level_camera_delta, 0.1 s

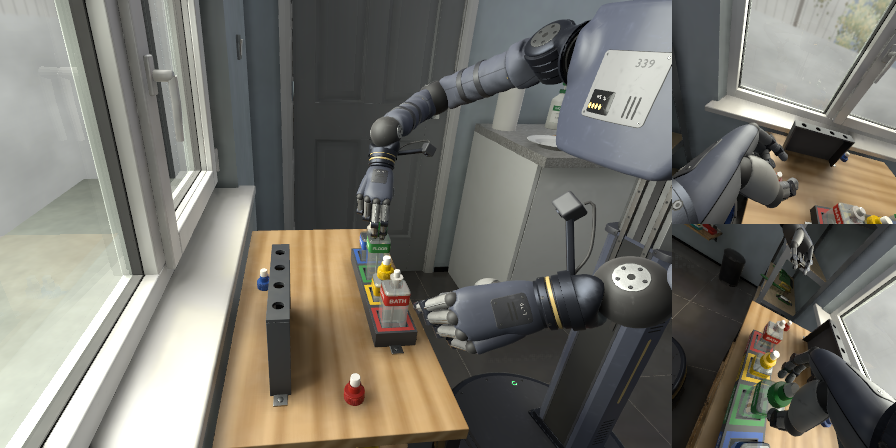R 115 394 795, 0 100 1, -22 1 -98, 44, tips 15 17 125, 24 76 125, 6 76 125, -10 40 66, -21 39 59. L 147 328 434, -36 57 74, 90 0 44, 16, tips 15 -25 124, 15 -69 125, 6 -43 74, -10 -40 66, -22 -39 60. Camera 556, 2 44 90, 100 -3 0

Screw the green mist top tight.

R500499499500455500499t500500500i500500500m500500500r500501500l500500501 L500500500500500500499t500500500i500501500m500500500r500500500l501500499
